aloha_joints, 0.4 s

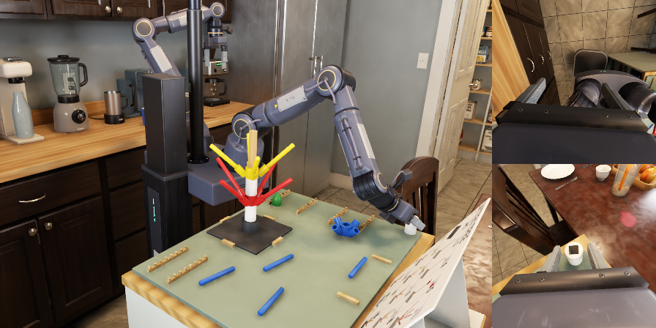R joints 75 41 -26 84 90 63 46, 214 -737 49, 75 -26 -61, -32 -95 0, 52. L joints -33 -18 -6 99 -21 107 22, 250 250 408, 0 0 -100, 0 -100 0, 110. Torso joints 585. Base. Camera -842 -1180 580, 63 70 -33, 75 -66 2
[-0.579, -0.309, -0.113, 1.726, -0.361, 1.871, 0.392, 1.00, 1.305, 0.710, -0.454, 1.470, 1.567, 1.100, 0.810, 0.47, 0.585, 0.000, 0.000, 0.000]

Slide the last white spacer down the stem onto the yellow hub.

[-0.579, -0.309, -0.113, 1.726, -0.361, 1.871, 0.392, 1.00, 1.304, 0.708, -0.455, 1.470, 1.563, 1.101, 0.815, 0.07, 0.585, 0.000, 0.000, 0.000]
